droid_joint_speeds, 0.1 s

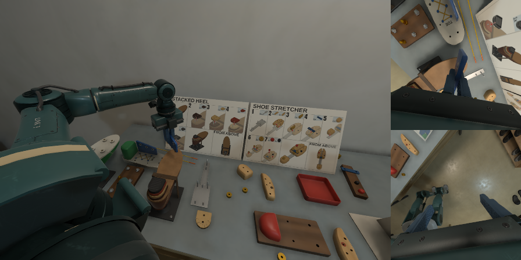R joints 28 128 -11 121 130 -91 18, 268 -398 400, 0 0 -100, 0 -100 0, 110. L joints 106 85 -108 101 91 -87 93, 388 476 200, 0 -1 -100, 98 -21 0, 8. Torso joints 441. Base. Head 43 34. Camera 94 60 587, 60 56 -56, 68 -73 0

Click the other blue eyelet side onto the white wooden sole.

[0.01, 0.00, 0.00, 0.00, 0.00, 0.00, 0.00, 0.00, -0.05, 0.44, 0.13, -0.21, -0.13, -0.12, 0.46, 1.00, 0.000, 0.000, 0.000, 0.00, 0.00, 0.00]
